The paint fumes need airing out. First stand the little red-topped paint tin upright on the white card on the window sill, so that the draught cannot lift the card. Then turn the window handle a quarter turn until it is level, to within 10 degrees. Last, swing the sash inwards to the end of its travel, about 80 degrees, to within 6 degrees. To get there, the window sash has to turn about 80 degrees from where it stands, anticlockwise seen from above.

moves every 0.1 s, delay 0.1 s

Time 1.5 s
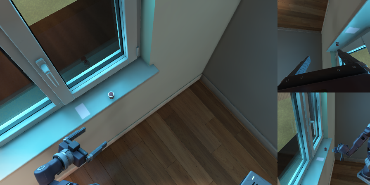C566 R456755309552558563418515555110e473688246

hold
R501501502500501502500
R503502505499503506496
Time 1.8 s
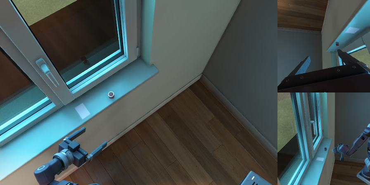C566 R456756309552558562418514555110e473688246

R505503509498506510500
R507504512497509514492
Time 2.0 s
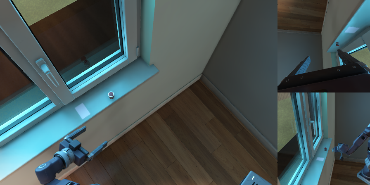C566 R457756311551562560419510558110e474688245

R507506514497510516500
R507506515497511517495
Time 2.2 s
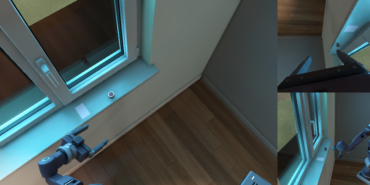C566 R458757313548569555423503563102e476688245

R507506515497511517500
R507506516497511517495
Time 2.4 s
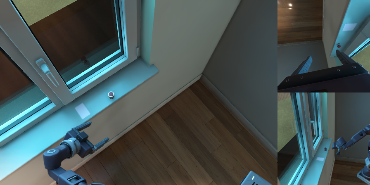C566 R460758316543575550428496569097e477688245

R507507516497511517500
R507507515497512517496
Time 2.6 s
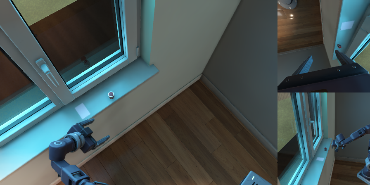C566 R461760319538581545434490575092e478688246

R506507515497512516500
R506506515498512516495
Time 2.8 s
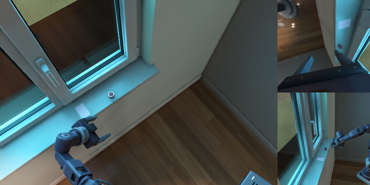C566 R462761322532586540442484580088e478688247

R506506516498512516500
R506507515499512516496
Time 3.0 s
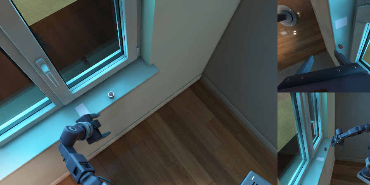C566 R464762325526589537451480585083e478688248

R506507515499512516500
R505507515499512516496
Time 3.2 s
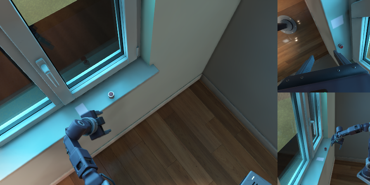C566 R465764328519592534461475589079e478688250

R505507516499512516500
R505507516499512516496
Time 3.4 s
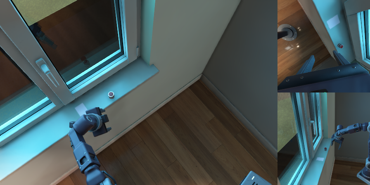C566 R466765331511594532471472592075e477688252

R505507516499512516500
R505507516499513516495
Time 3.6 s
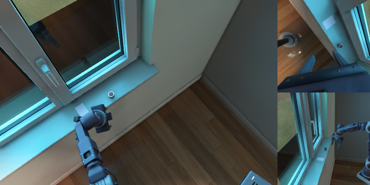C566 R467767334503595530482471594071e478689255

R505507516500513516500
R505507516500513516496
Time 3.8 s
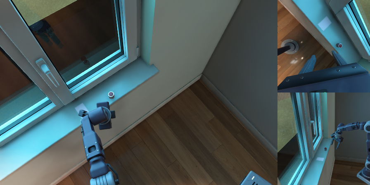C566 R468768338496595530494470595066e478689257

R505507516501513516500
R505507516501512516500
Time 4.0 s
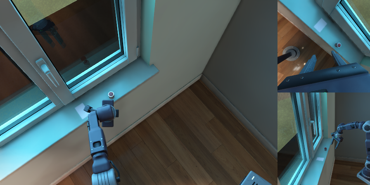C566 R469770341488594531505469595062e478690260

R505507516501512516500
R504507516501512516500
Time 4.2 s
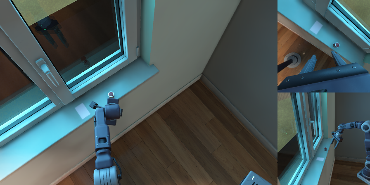C566 R470771344480592533516470594062e479690263

R504507516501512516500
R504507516501512517497
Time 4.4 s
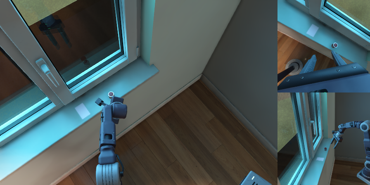C566 R470772347473590536527472592062e481691266

R505507517501512517500
R505507517501512516500
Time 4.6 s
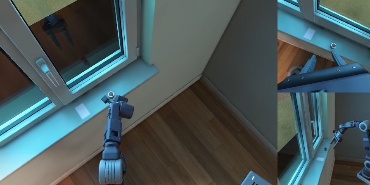C566 R471774350466586539538475589059e483692269

R505507517501512516500
R504507516502512517500
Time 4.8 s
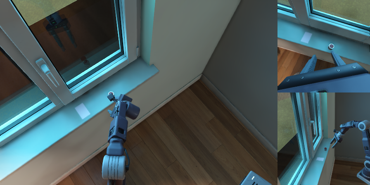C566 R472775354461582542548479585059e485693272

R505507516502512517500
R506507517502512517500
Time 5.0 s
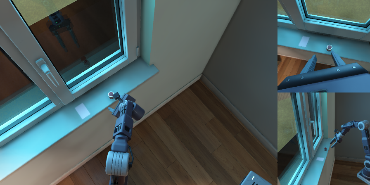C566 R473777357455576547557484581059e488694275

R505507517502511517500
R505507517502511517500
